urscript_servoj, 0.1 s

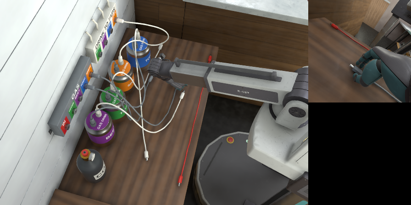R joints -4 68 148 -21 -99 169, 557 -54 780, 12 -20 -97, -93 -37 -4, 27, tips 15 27 122, 23 69 123, 6 68 123, -9 32 79, -18 32 70. Torso joints 709. Base. Camera 194 771 2155, 26 -42 -87, -85 -53 0
servoj([-0.0668, 1.1906, 0.148, -0.3587, -1.7287, 2.9524])
rq_move(181)
set_thumb([0.015, 0.027, 0.122])
set_index([0.023, 0.069, 0.123])
set_middle([0.006, 0.068, 0.123])
set_ring([-0.009, 0.032, 0.079])
set_little([-0.018, 0.032, 0.070])
set_torso([0.709])
set_base([0.000, 0.000, 0.0000])

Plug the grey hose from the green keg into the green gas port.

servoj([-0.0666, 1.1892, 0.149, -0.3591, -1.7271, 2.9507])
rq_move(185)
set_thumb([0.015, 0.028, 0.122])
set_index([0.023, 0.067, 0.123])
set_middle([0.006, 0.066, 0.123])
set_ring([-0.009, 0.032, 0.078])
set_little([-0.018, 0.033, 0.071])
